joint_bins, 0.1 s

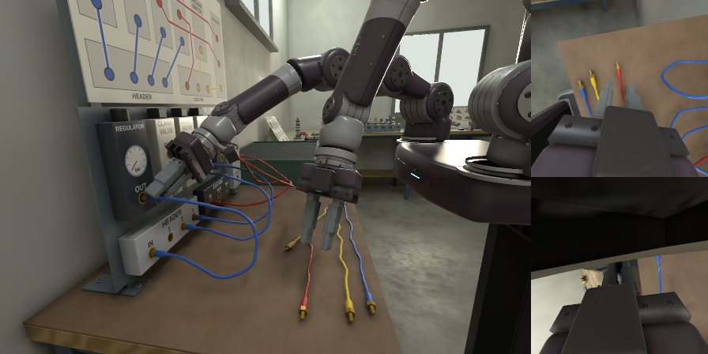R joints -29 64 9 47 71 27 -16, 636 241 186, 41 72 -56, 1 -62 -78, 11. L joints -7 -13 64 107 -62 25 133, 344 242 115, 20 36 -91, 93 -37 6, 25. Torso joints 764. Base. Camera 335 647 330, 22 -94 -25, -98 -21 -4

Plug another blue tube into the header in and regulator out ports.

129 136 121 123 120 130 137 0 128 128 128 128 128 128 128 69 128 128 128 128
